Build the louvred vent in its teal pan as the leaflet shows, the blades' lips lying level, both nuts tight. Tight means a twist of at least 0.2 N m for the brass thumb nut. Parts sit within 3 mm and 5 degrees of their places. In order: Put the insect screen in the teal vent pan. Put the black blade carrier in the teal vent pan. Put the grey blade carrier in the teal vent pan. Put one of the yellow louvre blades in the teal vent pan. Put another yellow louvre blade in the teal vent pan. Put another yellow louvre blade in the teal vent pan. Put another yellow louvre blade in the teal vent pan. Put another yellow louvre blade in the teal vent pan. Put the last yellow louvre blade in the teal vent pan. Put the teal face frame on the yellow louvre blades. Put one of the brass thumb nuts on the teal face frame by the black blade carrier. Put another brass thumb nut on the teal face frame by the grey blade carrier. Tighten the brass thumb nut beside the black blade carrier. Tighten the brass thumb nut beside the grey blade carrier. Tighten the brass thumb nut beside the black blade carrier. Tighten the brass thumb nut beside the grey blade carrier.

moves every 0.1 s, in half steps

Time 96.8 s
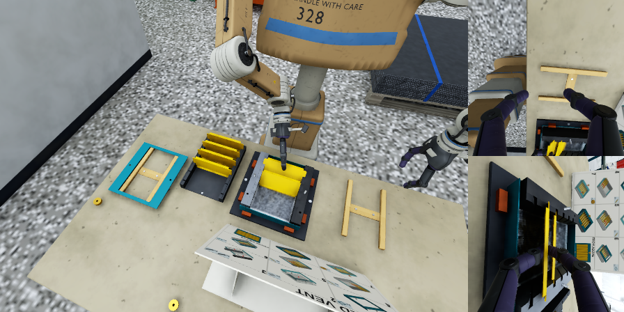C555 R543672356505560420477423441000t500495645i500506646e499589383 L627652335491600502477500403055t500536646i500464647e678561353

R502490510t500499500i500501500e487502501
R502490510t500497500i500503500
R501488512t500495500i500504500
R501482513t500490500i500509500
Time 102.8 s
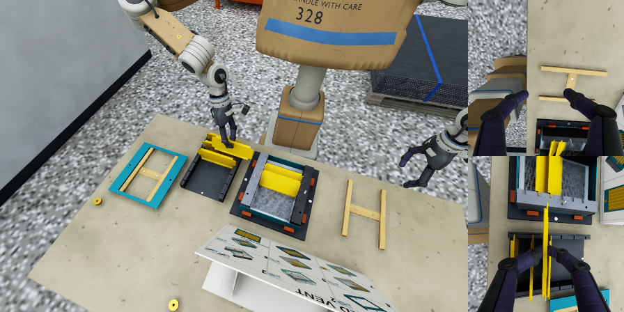C555 R501658370519591464465472410000t500494645i500506646e440573416 L627652336492600502477500403055t500536646i500464647e678561353

R611504541464502517500e574574424
R581502524473502512500e574556428
R552500511484500506500e557552462
R535500505489498504500e542588519
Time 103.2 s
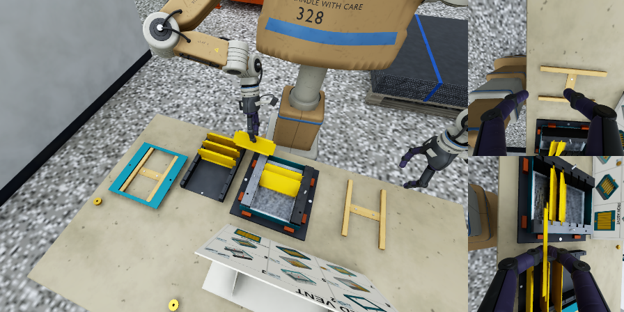C555 R518659375512584447467453418000t500494645i500506646e454586404 L627652335491600502477500403055t500536646i500464647e678561353

R536496503489498504500e544634568
R525498503489502504500e555642606
R517502506490504507500e552604589
R515504507492502507500
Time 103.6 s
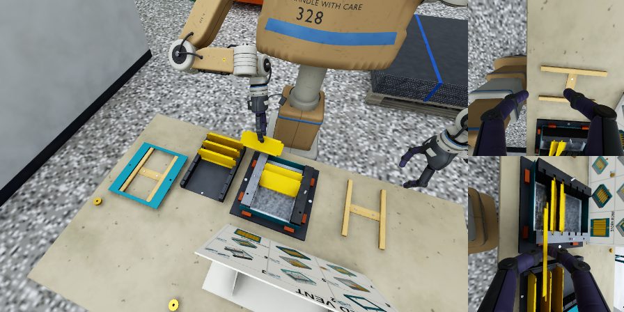C555 R524660376510581442468447421000t500494645i500506646e464612421 L627652336492600502477500403055t500536646i500464647e678561353

R524500504490502507500
R547502499485502509500e544514471
R583506496475502513500e581508433
R600506493469500515500e608502417
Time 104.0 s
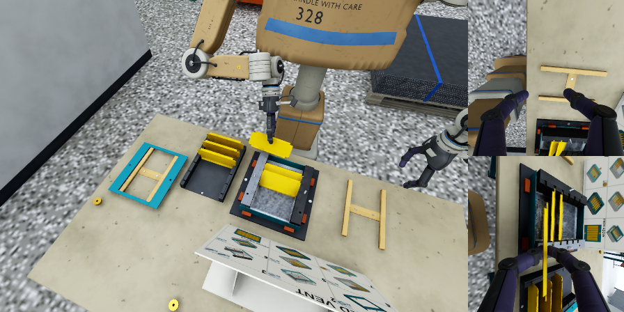C555 R535661375504574433471436428000t500494645i500506646e475615416 L627652335492600502477500403055t500536646i500464647e678561353

R594506490469500515500e612494428
R567510488477500512500e585484442
R530516483487500505500e550472448
R501516483e516470461
